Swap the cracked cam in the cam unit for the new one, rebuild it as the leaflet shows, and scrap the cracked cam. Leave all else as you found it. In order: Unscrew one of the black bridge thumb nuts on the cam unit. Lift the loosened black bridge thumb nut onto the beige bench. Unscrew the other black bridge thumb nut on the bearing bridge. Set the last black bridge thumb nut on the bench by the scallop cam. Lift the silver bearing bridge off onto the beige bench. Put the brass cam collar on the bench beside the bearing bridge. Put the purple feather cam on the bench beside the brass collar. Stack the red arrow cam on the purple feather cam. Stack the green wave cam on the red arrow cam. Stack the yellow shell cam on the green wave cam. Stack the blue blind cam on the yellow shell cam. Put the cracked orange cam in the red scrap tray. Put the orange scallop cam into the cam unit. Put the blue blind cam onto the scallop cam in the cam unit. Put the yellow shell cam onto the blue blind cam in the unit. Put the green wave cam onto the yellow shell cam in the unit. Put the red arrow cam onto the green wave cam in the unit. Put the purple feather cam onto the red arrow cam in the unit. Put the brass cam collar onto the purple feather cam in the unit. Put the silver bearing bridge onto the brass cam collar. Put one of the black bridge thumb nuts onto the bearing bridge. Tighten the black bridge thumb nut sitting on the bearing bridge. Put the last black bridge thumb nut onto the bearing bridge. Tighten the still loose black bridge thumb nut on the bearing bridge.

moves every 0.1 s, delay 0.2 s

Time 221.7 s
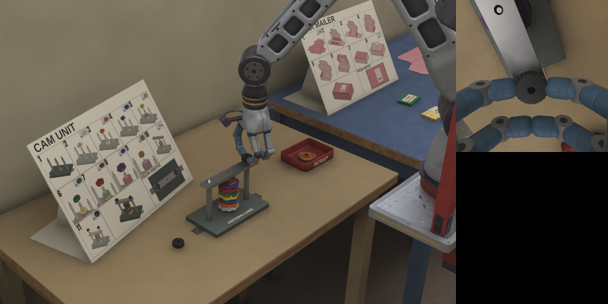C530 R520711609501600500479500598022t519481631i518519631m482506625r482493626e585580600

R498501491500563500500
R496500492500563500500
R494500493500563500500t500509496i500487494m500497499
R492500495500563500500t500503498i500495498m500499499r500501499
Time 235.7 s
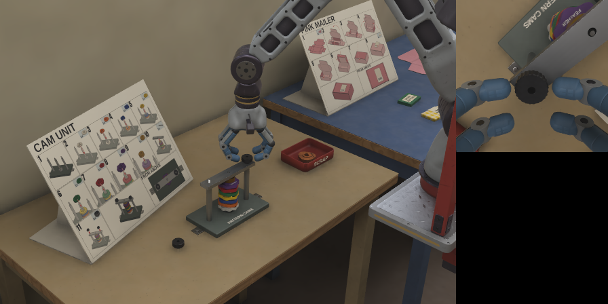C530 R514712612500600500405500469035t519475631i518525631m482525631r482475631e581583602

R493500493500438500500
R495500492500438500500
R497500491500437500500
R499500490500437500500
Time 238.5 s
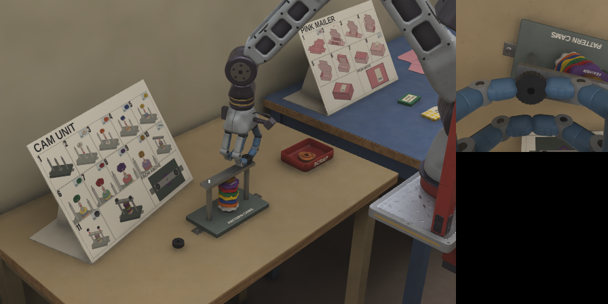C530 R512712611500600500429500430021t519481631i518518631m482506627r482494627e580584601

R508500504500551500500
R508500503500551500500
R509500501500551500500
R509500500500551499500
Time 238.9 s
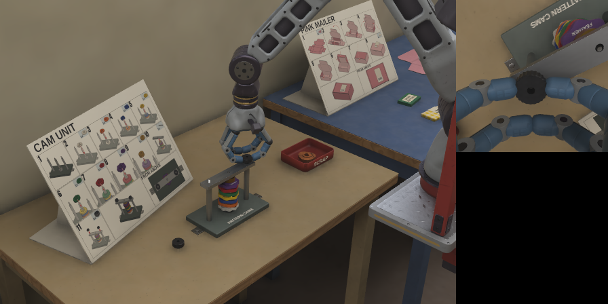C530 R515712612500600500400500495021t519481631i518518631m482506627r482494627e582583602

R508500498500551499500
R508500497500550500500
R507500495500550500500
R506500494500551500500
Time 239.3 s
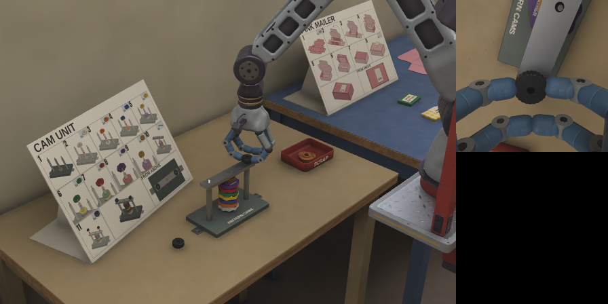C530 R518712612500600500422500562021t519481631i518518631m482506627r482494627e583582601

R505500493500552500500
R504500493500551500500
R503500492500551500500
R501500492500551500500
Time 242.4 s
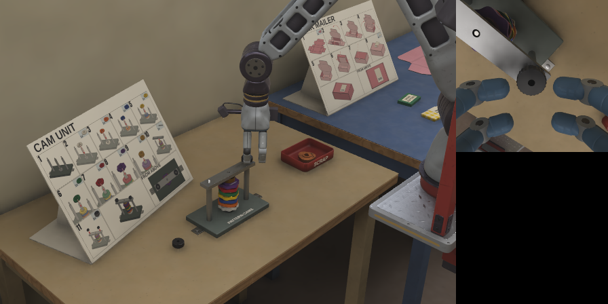C530 R519706607500600500500500600037t518474631i518527631m482526630r482474631e587579599

R462497464500472500500
R459503461500471500500
R459507461499471500500
R459511462499470500500
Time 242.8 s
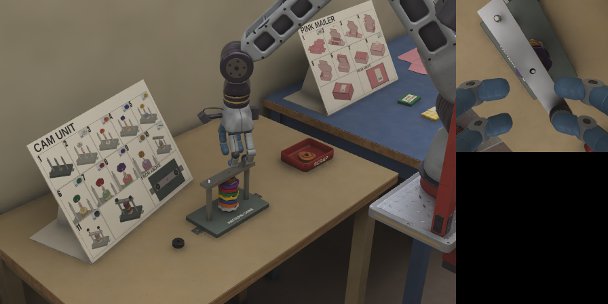C530 R504704593500600501464499593038t518474631i518527631m482527630r482473631e579584592

R460516463499470500500
R462522464500471501500
R464528466500471501500
R469535470499470501500
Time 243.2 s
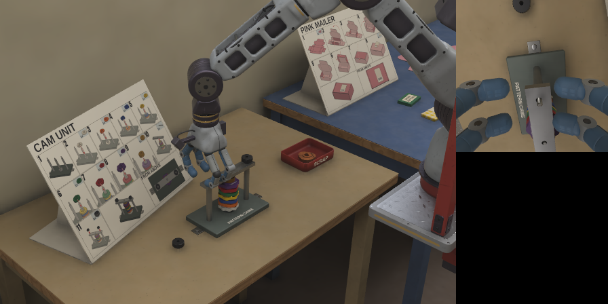C530 R486712575500600501425500566038t518474631i518527631m482527630r482473631e566596585

R474541476499471501500
R483542484499474501500
R491538492500479501500
R497523497500487500500
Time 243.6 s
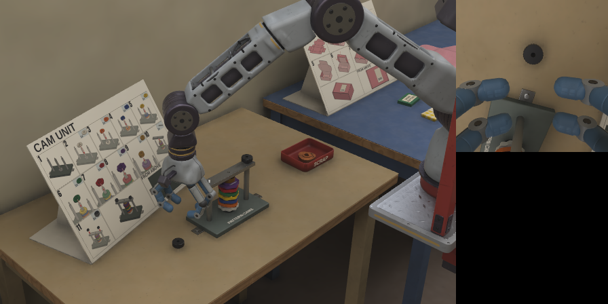C530 R477726567500600500406500535038t518474631i518527631m482527630r482473631e554611579

R499509499
hold
hold
R499509501500501501500
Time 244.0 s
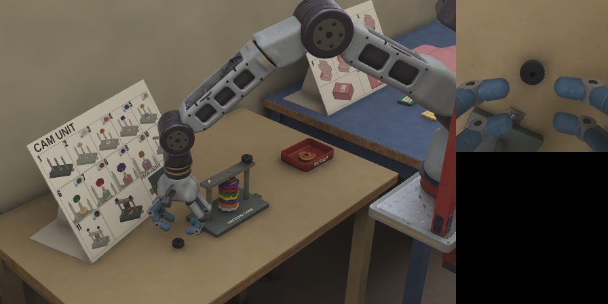C530 R476732566500600500403500524038t518474631i518527631m482527630r482473631e552615578

R499519501
R500523501
R500519500
R500514500
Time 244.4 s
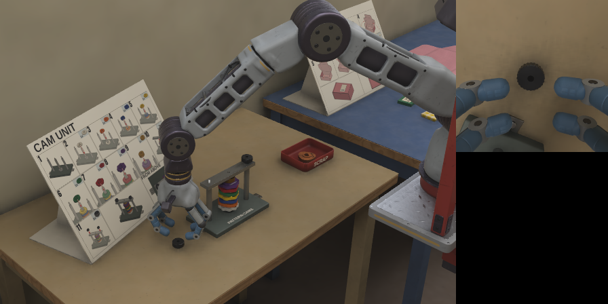C530 R476739566500600500403500525038t518474631i518527631m482527630r482473631e550618578

R500509500
R500504500
hold
hold
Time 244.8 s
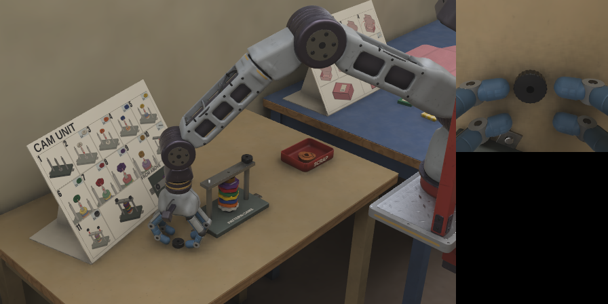C530 R476743566500600500403500525038t518474631i518527631m482527630r482473631e549620578

Rt500504500i500496500m500497500r500504500
Rt500507500i500493500m500493500r500507500
Rt500510500i500490500m500490500r500510500
Rt500509500i500488500m500489500r500511500
Rt500502500i500499499m500495500r500505500
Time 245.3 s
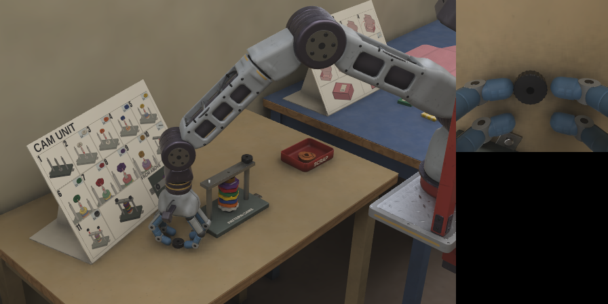C530 R476743566500600500403500525024t518481631i518521632m482520631r482480631e549620578

Rt500494499m500495500r500505500
Rt500498498i500494497m500498499r500502499
Rt500504496i500488495m500493496r500508495
Rt500510495i500483492m500488493r500513492
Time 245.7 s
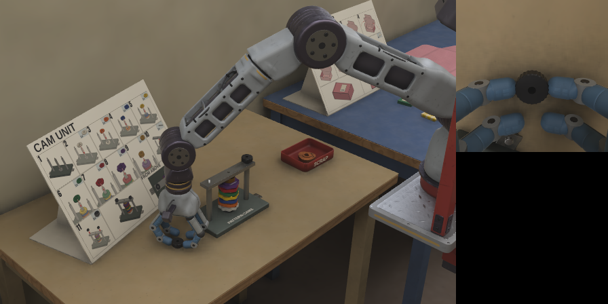C530 R476743566500600500403500525026t518478631i518520631m482514630r482486631e549620578

Rt500511495i500484492m500488493r500512493
Rt500512496i500484493m500491496r500509497
Rt500512495i500484493
hold
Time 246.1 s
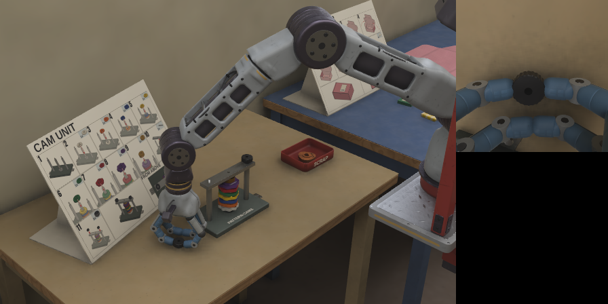C530 R476743566500600500403500525021t518479631i518516630m482507626r482495625e549620578

Ri500483492
hold
R500497500
R500490500
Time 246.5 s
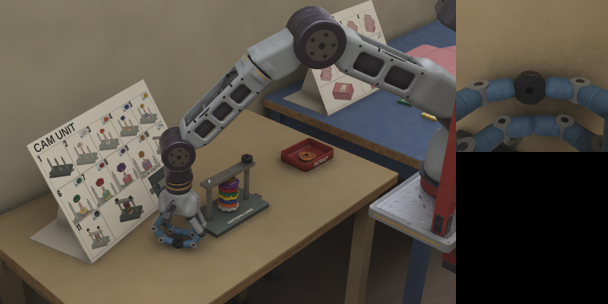C530 R476743566500600500403500525021t518480631i518517631m482507627r482495626e549620578

R500482500499491500500
R500477500499475500500
R500474500500460500500
R501472501500451500500
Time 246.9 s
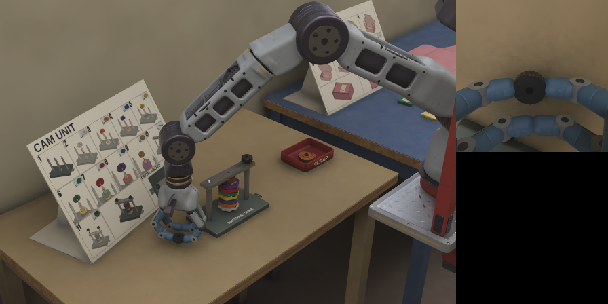C530 R476736566499600499400500510021t518480631i518517631m482507627r482495626e551617578

R501470501500448500500
R502469502500448500500
R503469502500448500500
R504470503500448500500
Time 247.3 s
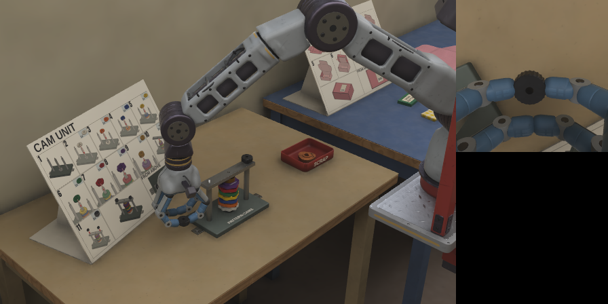C530 R476724567500600499418499442021t518480631i518517631m482507627r482495626e555610579

R504471504500447500500
R505470505500447500500
R507471507500448499500
R510473509500448499500
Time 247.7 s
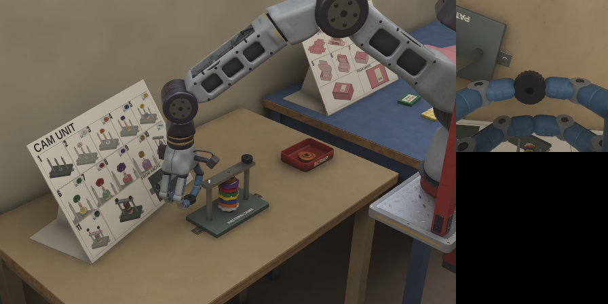C530 R479710569500600499489499401021t518480631i518517631m482507627r482495626e560603581

R514477512500448500500
R518482515500448500500
R520492517500448500500
R520503517500448500500
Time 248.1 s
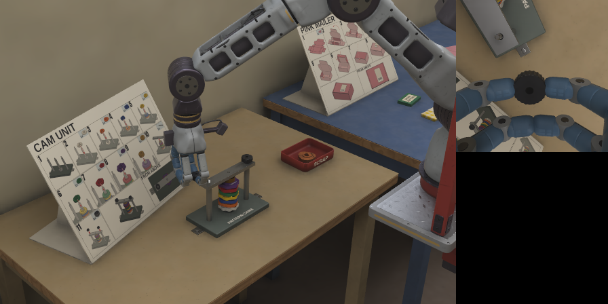C530 R484702573500600500551500414021t518480631i518517631m482507627r482495626e567595583

R518512515500450500500i500482490
R513518511500455500500
R508516506500467500500
R503508503500484500500
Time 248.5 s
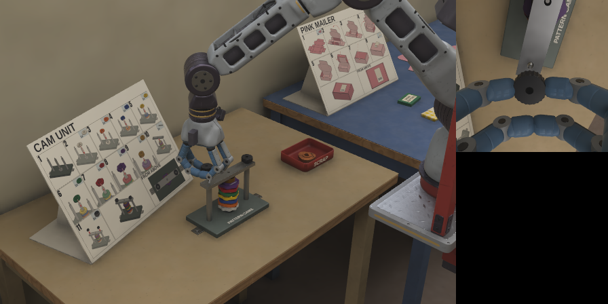C530 R491707580500600500596500473021t518480631i518517631m482507627r482495626e570592586

R501501501
hold
hold
R500503500
R501506499
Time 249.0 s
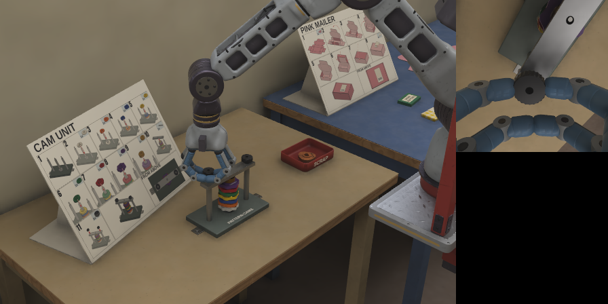C530 R492708580500600500598500481021t518480631i518517631m482507627r482495626e570592586

R501507499
R500505500
R500503500
hold
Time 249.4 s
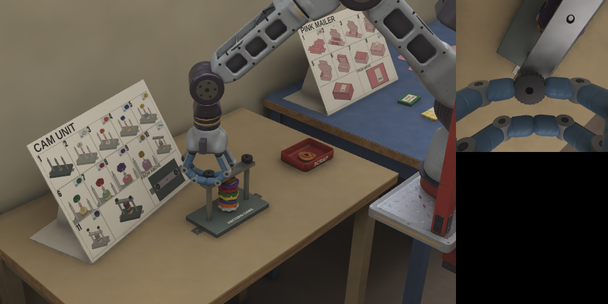C530 R492710580500600500598500481021t518480631i518517631m482507627r482495626e569593586

hold
hold
R500502500500499500500
R499503500500503500500i500481490m500492496r500506497
R496503501500525500500
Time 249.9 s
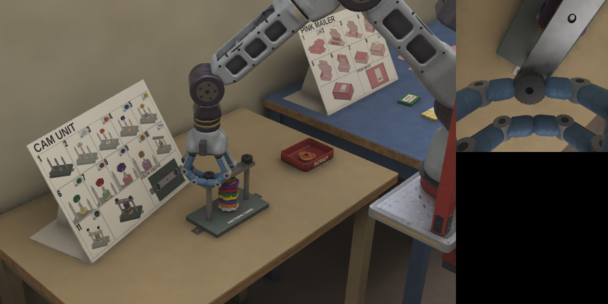C530 R492711580500600500598500481021t518480631i518517631m482507627r482495626e568593586

R493501503500548500500
R492501505500560499500
R493501507500563499500
R494501509500563500500
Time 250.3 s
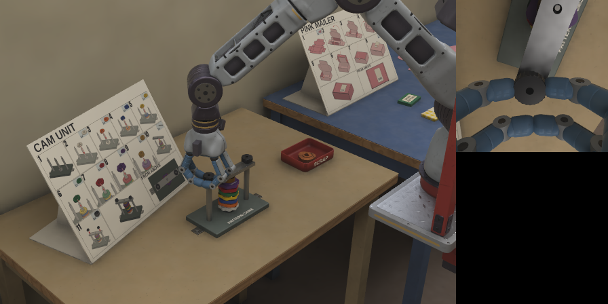C530 R490711581501600500574499432021t518480631i518517631m482506627r482495627e567595587

R496500509500563500500
R499500510500563500500
R501501510500563500500
R503500510500563500500
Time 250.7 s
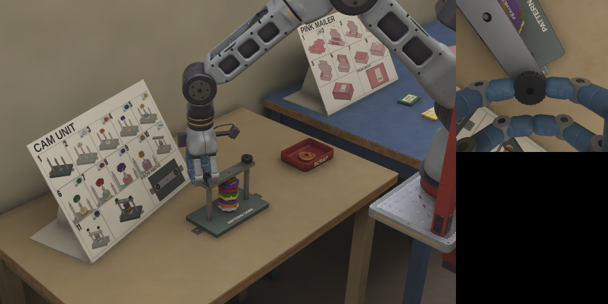C530 R488711584500600499504499400021t518480630i518517631m482506627r482495627e566595589

R505500509500563500500
R507500507500563500500
R508500506500563500500
R509501504500562499500
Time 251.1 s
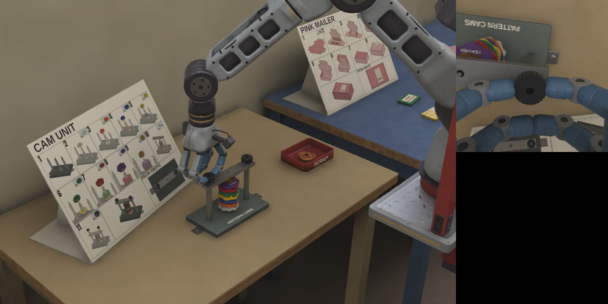C530 R489711588500600499424499435021t518480630i518517631m482506627r482495627e567594590

R510501502500562499500
R510500499501563500500
R510500497501563500500
R509501495500563500500t500510496i500481489r500507496
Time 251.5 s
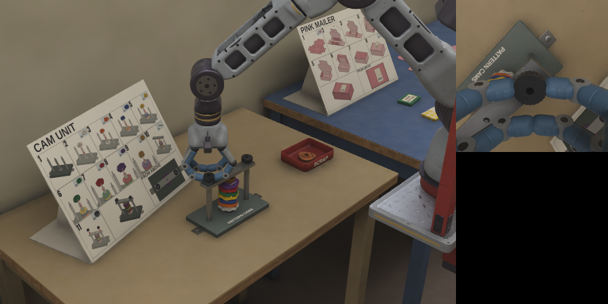C530 R493711589500600499402500518021t518480630i518517631m482506627r482495627e569592591

R507501493500563500500
R506500492500563500500
R504500491500563500500
R502500490500563500500
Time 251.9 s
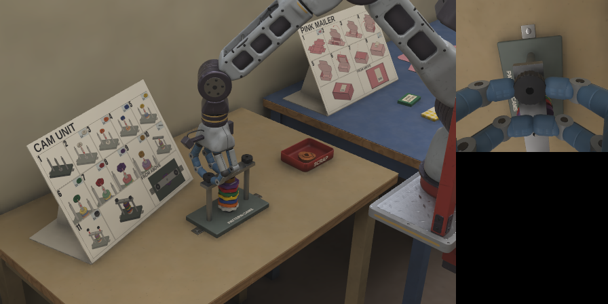C530 R496711587499600500452500588021t518480631i518517631m482506627r482495627e571590589

R499501490501563500500
R497501491501563499500
R495501491500563500500t500508496i500485492m500494496r500505497
R493501493500563500500t500503499i500494498m500498499r500502499
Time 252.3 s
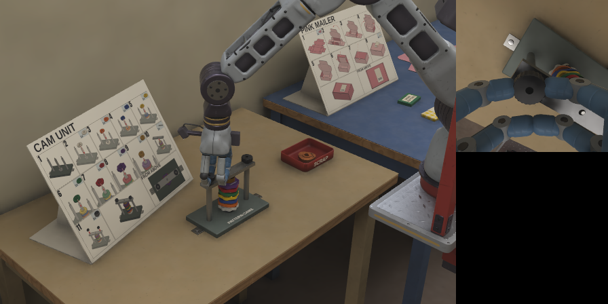C530 R497711583500600501539499592021t519480631i518517631m482506627r482495627e571591587

R493500495500555500500t500499500i500499500m500501500r500499500
R497501499500513500500i500501500
R503501503500468500500t500499500m500501500r500499500
R506500506500443500500t500499500i500500499m500501500r500499500
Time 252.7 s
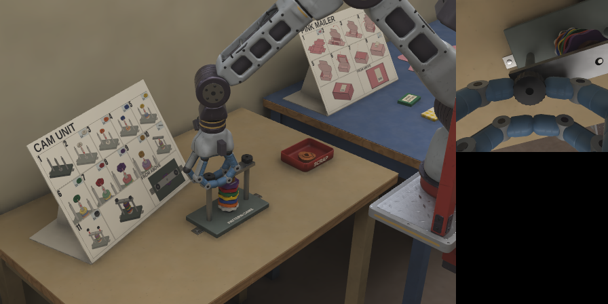C530 R495711580500600501591500541024t519479631i518519632m482508628r482494627e570592586

R506500507500437500500t500497500i500502499m500503500r500497500
R504500509500437500500t500494500i500505499m500509501r500491501
R502500509500437500500t500493500i500509499m500515502r500484502
R500499510500437500500t500497500i500506500r500486503
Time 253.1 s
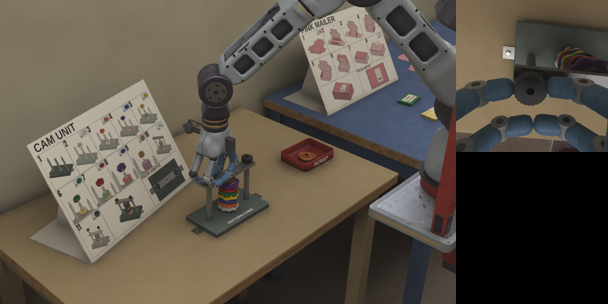C530 R497712583500600501540499592028t519477631i518521631m482510628r482492627e571590588

R498498509500437500500t500501500i500502500m500509502r500490502
R496498509500437500500t500503500i500498500
R494499508500437500500i500498500
R492500506500437500500
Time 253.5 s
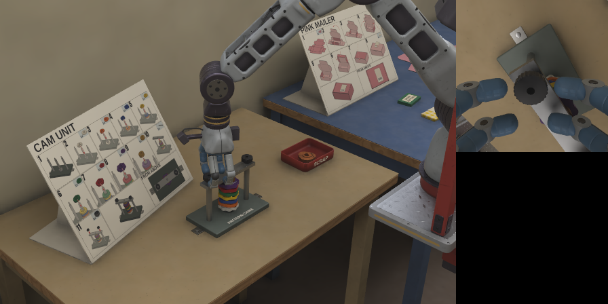C530 R496711587499600500444499583037t519473631i518526631m482524630r482476630e571590590

R491500504500437500500
R491501502500437500500
R491501500500437500500
R491500498500437500500
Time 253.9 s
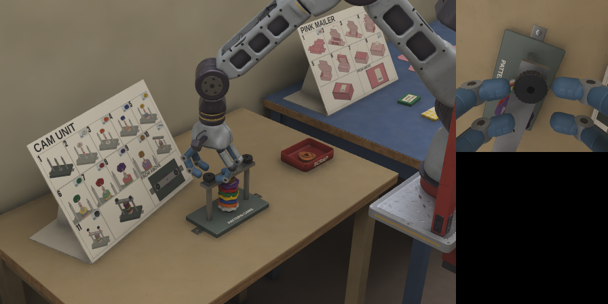C530 R493711589499600500402499519035t519474631i518525631m482524631r482476630e569592591

R491499496500437500500
R492500494500437500500
R494501492500437500500
R496501491500437500500
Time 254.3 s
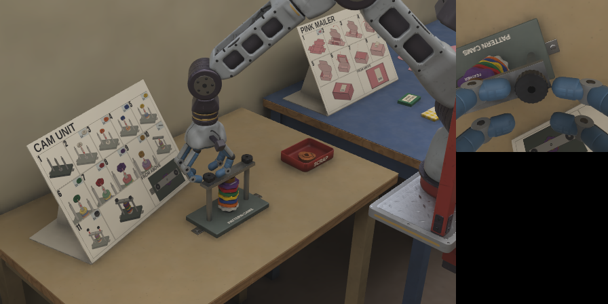C530 R490711588500600499424499435035t519475631i518525631m482524631r482476630e567594590

R498500491500437500500
R500499491500437500500
R502500491500437500500
R504500491500437500500
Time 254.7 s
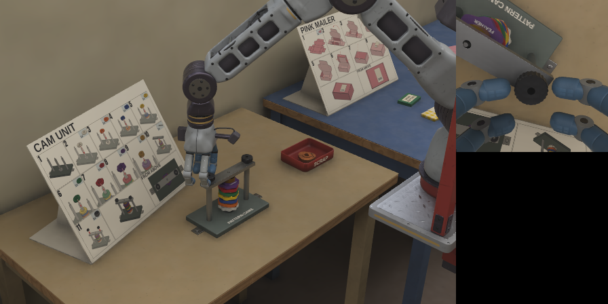C530 R488711584500600500504500400035t519475631i518525631m482524631r482476630e566595588

R506500492500437500500t500502500i500498500m500498500r500501501
R507499494500438500500t500506500i500495500m500495500r500505501
R508500496500442500500t500509500i500492500m500491500r500508500
R505500498500462500500t500511500i500489500m500489500r500511500
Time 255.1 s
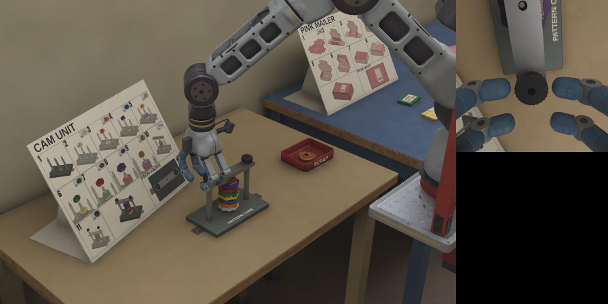C530 R490711581501600500581500441033t519476631i518524631m482524631r482476631e567594586

R502500499t500499499i500498499m500498499r500503499
R501501500500497500500t500502496i500492495m500495496r500505496
Rt500506494i500486491m500492493r500509493
Rt500508495i500486492m500490494r500510494
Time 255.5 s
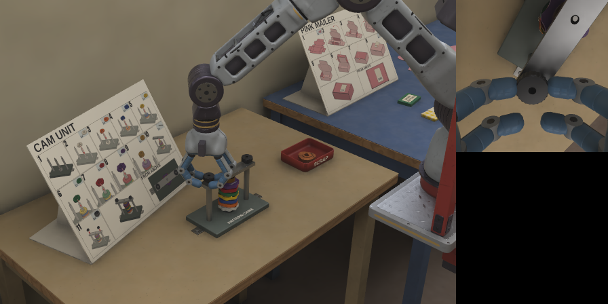C530 R492711580500600501598500482024t519480631i518520631m482515629r482485630e568593586

Rt500511496i500484493m500490496r500510496
Rt500512496i500483493
R499499499
Rt500511495i500482492
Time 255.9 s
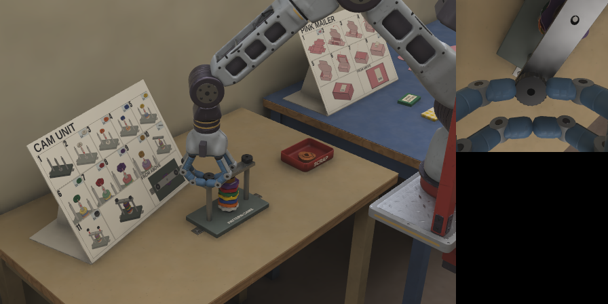C530 R492711580500600501598500482022t519481630i518519630m482507625r482493625e568593586

Rt500511494i500482491m500495498r500505498
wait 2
R496500501500525500500
R493500502500550500500
R492500505500562500500
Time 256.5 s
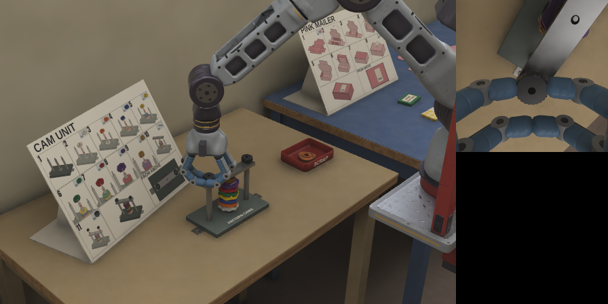C530 R491711580500600501596500470022t519482631i518519631m482506626r482494626e568593586

R493500506500563500500
R494500508500563500500
R496500509500563500500
R498500509500563500500
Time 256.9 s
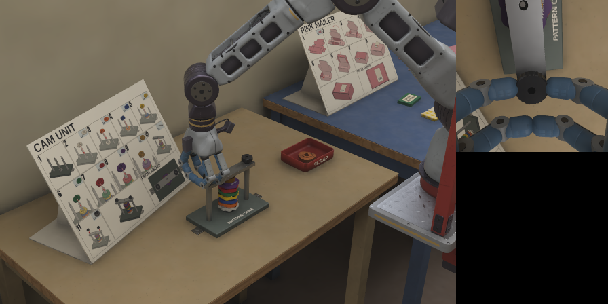C530 R489711582500600500547500412022t519481631i518519631m482506626r482494626e566595588

R500500509500563500500
R503500509500563500500
R505500508500563500500
R506500507500563500500
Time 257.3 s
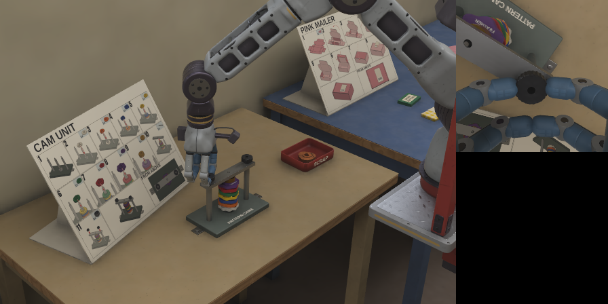C530 R489711586500600499451500413022t519481631i518519631m482506626r482494626e566595590

R508500505500563500500
R509500503500563500500
R509500501500563500500
R509500499500563500500
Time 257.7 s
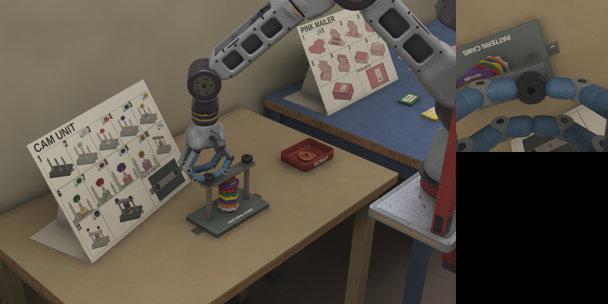C530 R492711589499600499401499484022t519481631i518519631m482506626r482494626e569593591

R509500497500563500500
R508500495500563499500
R507500493500563499500
R505500492500563500500
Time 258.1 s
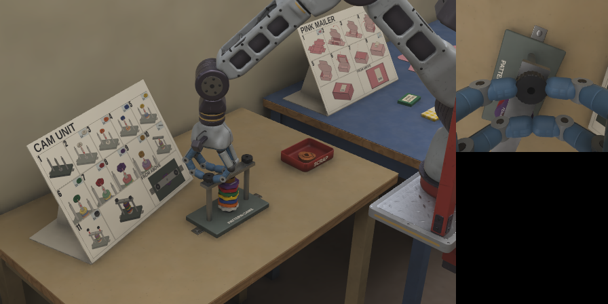C530 R495711588499600500419499558022t519481631i518519631m482506626r482494626e571591590

R503500491501563500500
R501500490500563500500
R499500490500563500500
R497500491500563500500
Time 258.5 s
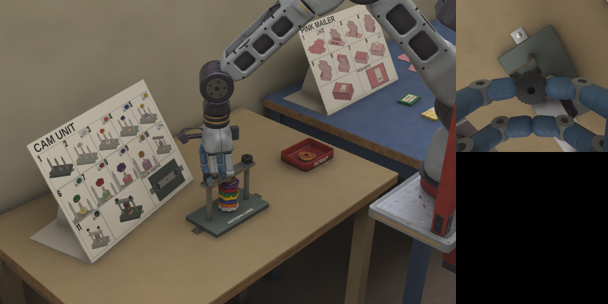C530 R497711584500600501495499600022t519481631i518519631m482506626r482494626e571590588

R495500491500563500500t500508496i501486493m500496498r500504498
R493500493500563500500t500503498i500495498m500499499r500501499
R493500495500555500500t500499500i500499500m500501500r500499500
R498500499500514500500i500501500
